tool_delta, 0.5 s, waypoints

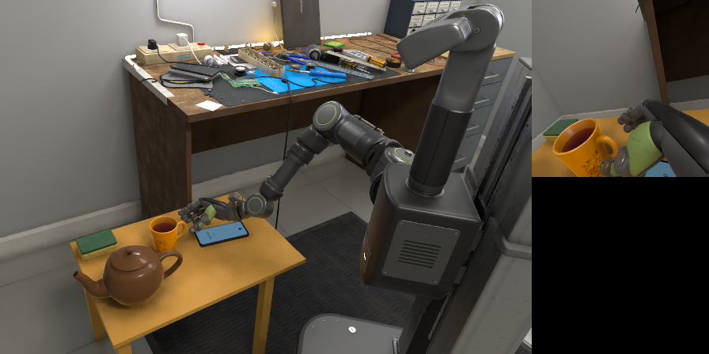R -159 760 939, -75 50 -43, -50 0 87, 57, tips 16 14 113, 25 88 113, 7 86 114, -11 83 111, -28 80 98. Camera 824, 4 53 85, 100 -8 0

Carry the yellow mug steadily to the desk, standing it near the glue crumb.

R500497524500500500479t500510500i500488501m500491500r500494500l500498500
